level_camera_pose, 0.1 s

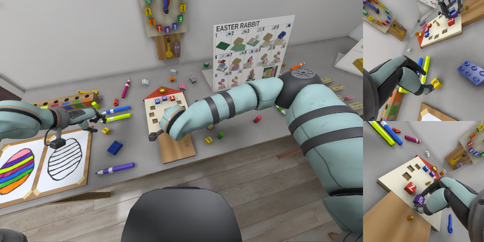R -43 445 243, 0 100 2, -24 -2 97, 14, tips 13 21 104, 13 58 106, 5 37 53. L -315 415 217, 0 100 0, -50 0 -87, 18, tips 12 -18 104, 13 -60 105, 5 -37 62. Base. Head 0 45. Camera 1236, 0 87 50, 100 0 0
R489611311500600502476498597014t500500500i500500500m500500500 L421604304500600500450500413018t500500500i500500500m500500500 B500500500 E500500

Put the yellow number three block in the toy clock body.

R489611311500600502476498597019t500497500i500504500m500499506 Li500501500 E499500
